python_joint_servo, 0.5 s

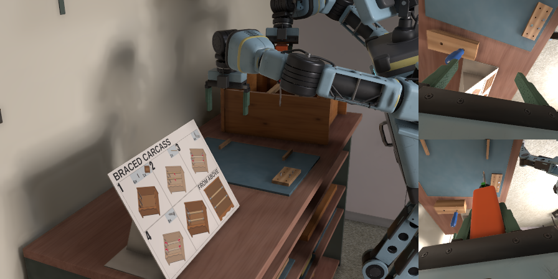R joints 150 40 -109 101 -47 76 145, 443 -132 362, -1 35 -94, -100 -2 0, 42. L joints 124 16 -94 63 -78 97 -54, 589 116 273, 1 1 -100, -98 20 -1, 110. Torso joints 466. Base. Camera 327 1579 750, 20 -91 -36, -98 -21 -2
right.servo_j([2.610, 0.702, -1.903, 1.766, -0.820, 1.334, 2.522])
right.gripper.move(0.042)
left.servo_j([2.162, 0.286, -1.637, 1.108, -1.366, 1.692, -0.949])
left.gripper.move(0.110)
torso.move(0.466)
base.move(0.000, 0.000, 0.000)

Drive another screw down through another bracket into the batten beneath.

right.servo_j([2.469, 0.474, -1.927, 1.901, -0.899, 1.041, 2.575])
right.gripper.move(0.032)
left.servo_j([2.162, 0.287, -1.636, 1.110, -1.365, 1.692, -0.948])
